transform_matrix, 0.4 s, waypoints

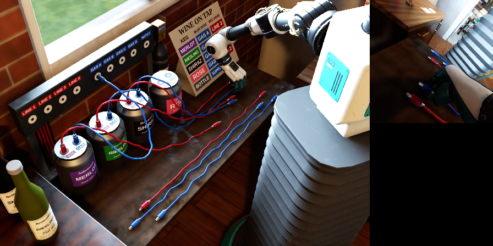R -8 -589 15, -8 -4 -100, -55 84 1, 15, tips 15 32 125, 21 60 126, 4 62 125, -13 62 121, -28 62 109. Base. Camera 710 596 1187, -26 -65 -72, -93 36 1
matrix: -0.832 -0.550 -0.077 -0.008 -0.548 0.835 -0.044 -0.589 0.089 0.006 -0.996 0.015; gripper: 0.015; thumb: 0.015 0.032 0.125; index: 0.021 0.060 0.126; middle: 0.004 0.062 0.125; ring: -0.013 0.062 0.121; little: -0.028 0.062 0.109
base: 0.000 0.000 0.000

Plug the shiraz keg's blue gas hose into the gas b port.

matrix: -0.832 -0.549 -0.076 -0.008 -0.547 0.836 -0.048 -0.590 0.090 0.001 -0.996 0.018; gripper: 0.014; thumb: 0.015 0.030 0.125; index: 0.021 0.060 0.125; middle: 0.004 0.056 0.125; ring: -0.013 0.056 0.121; little: -0.028 0.053 0.109
